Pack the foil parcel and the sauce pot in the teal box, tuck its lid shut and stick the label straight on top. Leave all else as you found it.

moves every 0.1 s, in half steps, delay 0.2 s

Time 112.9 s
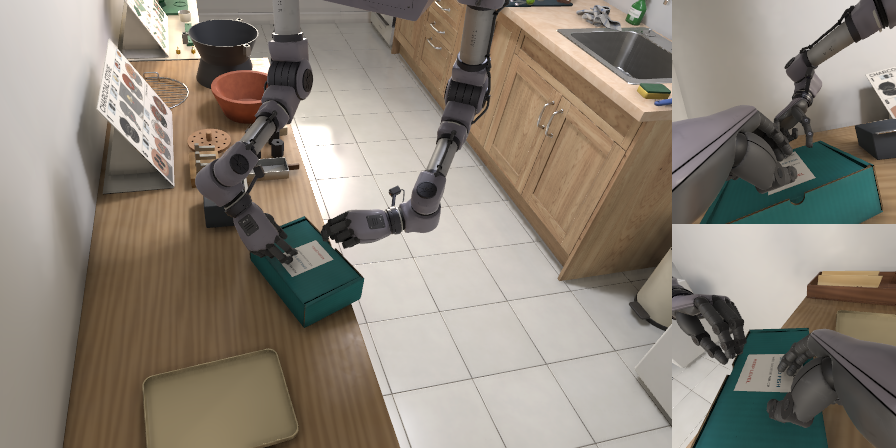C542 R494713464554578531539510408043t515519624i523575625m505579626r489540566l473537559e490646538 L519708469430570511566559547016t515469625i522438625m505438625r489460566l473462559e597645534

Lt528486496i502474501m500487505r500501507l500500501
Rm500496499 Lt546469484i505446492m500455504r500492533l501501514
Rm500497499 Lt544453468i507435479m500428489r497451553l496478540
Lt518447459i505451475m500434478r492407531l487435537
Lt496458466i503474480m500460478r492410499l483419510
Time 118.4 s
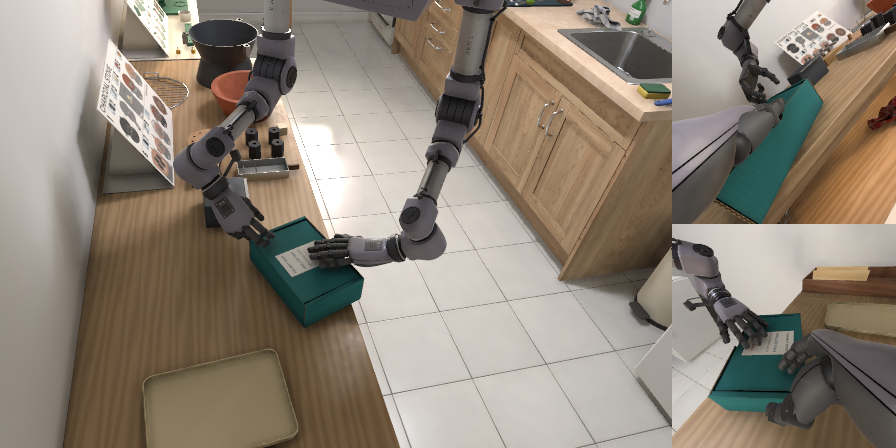C542 R479711477553578533538512408055t515514624i524581625m505587627r489540566l473537559e480649549 L532730464466594505593534487029t555396574i530357598m505348603r480354596l456377585e590649518

R509428554t500489500i501511500m500504499 L582500559
R509434557t500489500i501510500m500506499 L564520546
R507446547m500505500 L528548520m500499499
R503462531m500503500 L499552496
R500482514 L477530483
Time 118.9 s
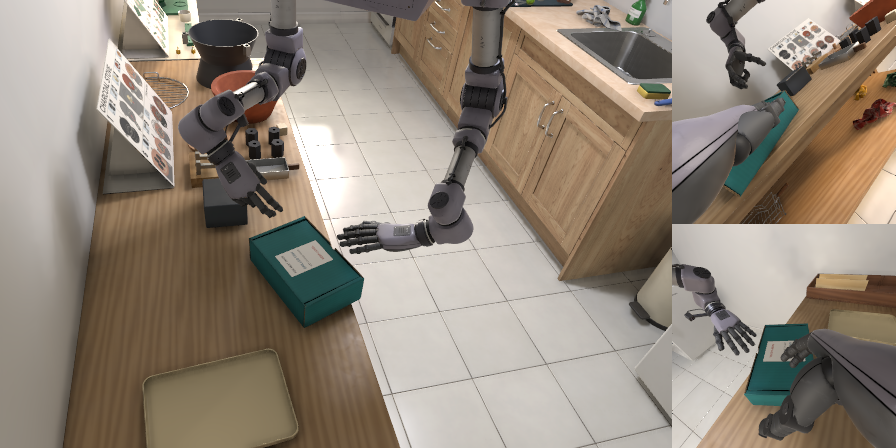C542 R482693489552579533538514408089t515495624i525599625m505599625r489540566l473537559e485648564 L550733477467594505594533487029t555396574i530357597m505347602r480355597l456377585e605645527

L473508479
L472502478
L470500476r500500499
L469500478
L487494493
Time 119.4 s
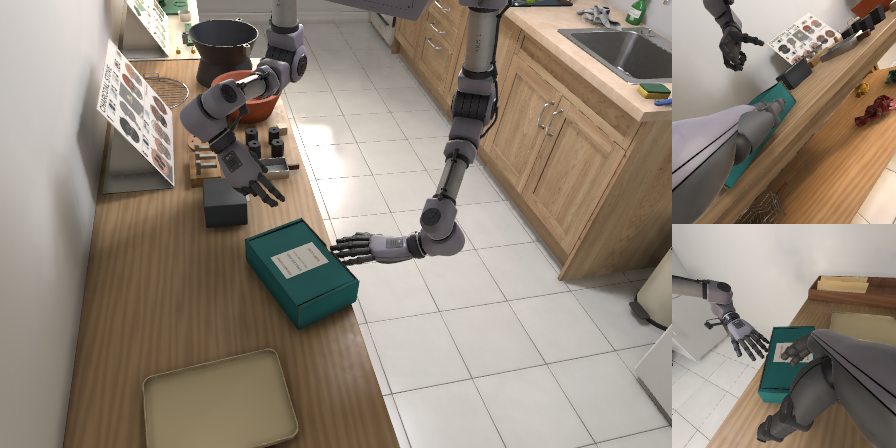C542 R482691491552579534538514409090t515494624i525599625m505599625r489540566l473537559e485648566 L544737472467594505593533487029t555396574i530357597m505346602r480355597l456377585e598647521

L521486515r500501501
L544466529r500500501
L545434528
L534406520
L530394515
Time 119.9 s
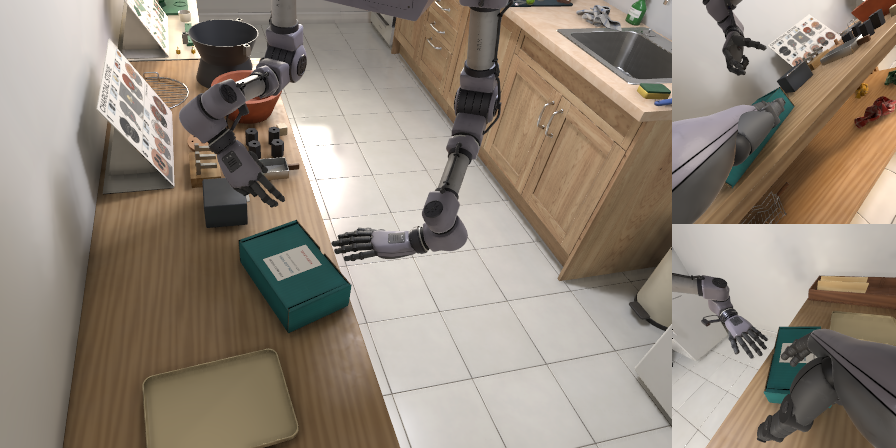C542 R482691491552578534538514409090t515494624i525599625m505599625r489540566l473537559e485648566 L548729474468594505594533487029t555396574i530357597m505347602r480355597l456377585e605645528

L526402511
L520418508
L511448506
L504476501
hold
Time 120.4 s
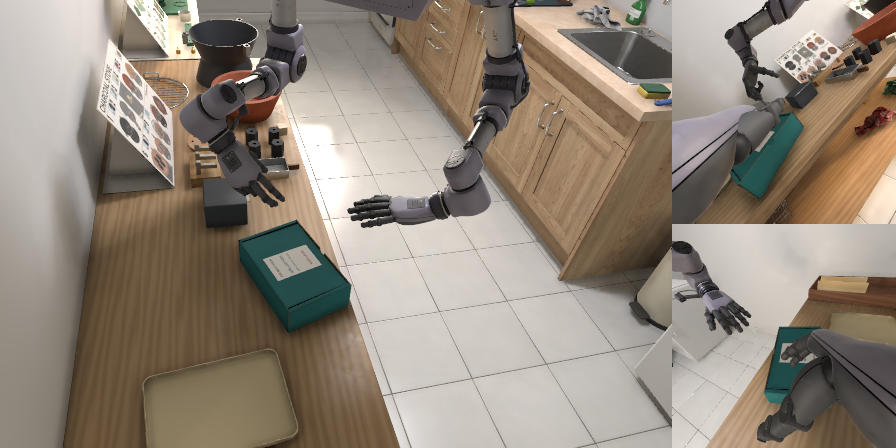C542 R482691491552578534538514409090t515494624i525599625m505599625r489540566l473537559e485648566 L554707477468595505594533487029t555396574i530357597m505347602r480355598l456377585e621636536

hold
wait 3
L501500499
hold
hold
hold
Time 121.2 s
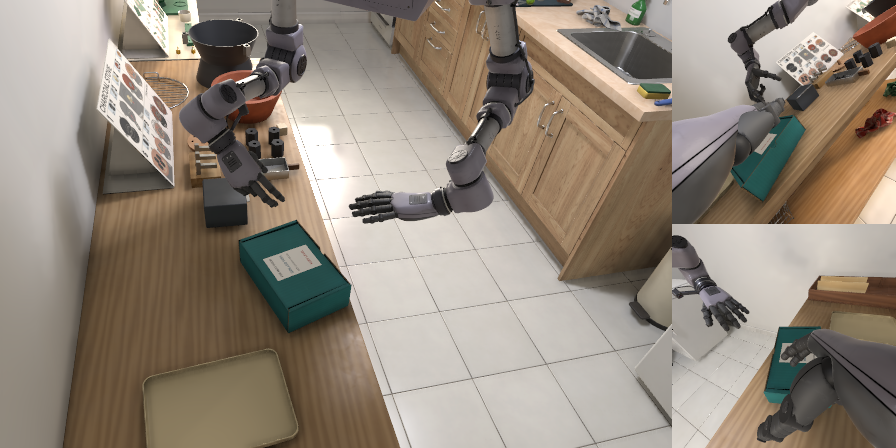C542 R482691491552578534538514409090t515494624i525599625m505599625r489540566l473537559e485648566 L554706477467594505594533487029t555396574i530357597m505347602r480355598l456377585e622636536

hold
hold
hold
hold
hold
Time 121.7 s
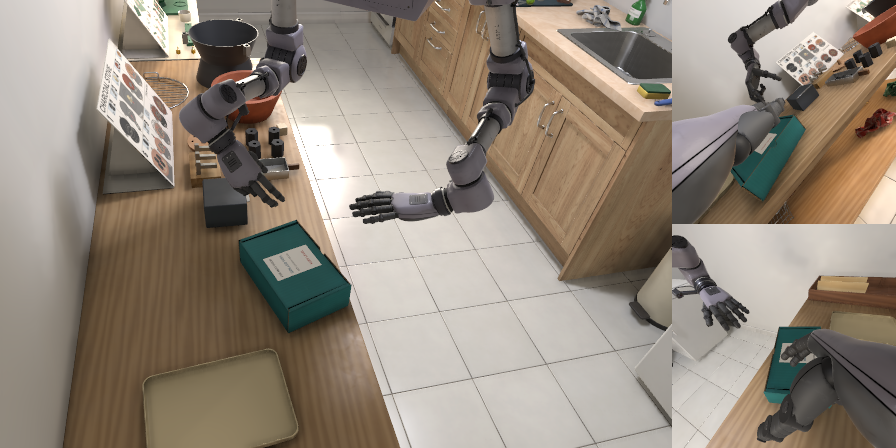C542 R482691491552578534538514409090t515494624i525599625m505599625r489540566l473537559e485648566 L554706477467594505594533487029t555396574i530357597m505347602r480355598l456377585e622636536

hold
hold
hold
hold
hold
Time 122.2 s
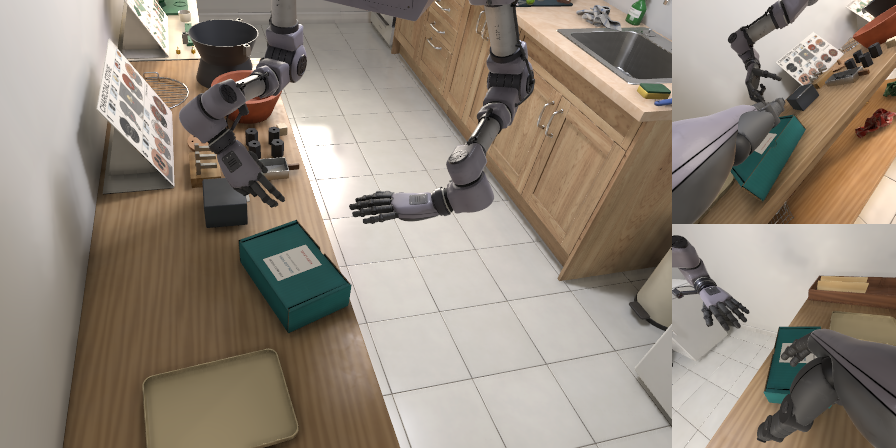C542 R482691491552578534538514409090t515494624i525599625m505599625r489540566l473537559e485648566 L554706477467594505594533487029t555396574i530357597m505347602r480355598l456377585e622636536

done
